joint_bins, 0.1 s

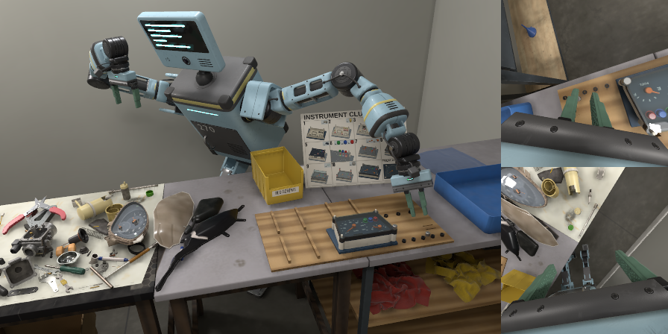R joints 149 40 -71 108 -57 115 -100, 393 -179 376, 0 0 -100, 0 -100 0, 110. L joints 62 121 -82 75 -45 30 -44, 188 874 107, 24 39 -89, 26 -91 -33, 23. Torso joints 326. Base. Camera 1243 1065 792, -70 -55 -46, -59 81 -7

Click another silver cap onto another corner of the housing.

128 128 128 128 128 128 128 255 145 129 116 126 141 123 131 53 128 128 128 128
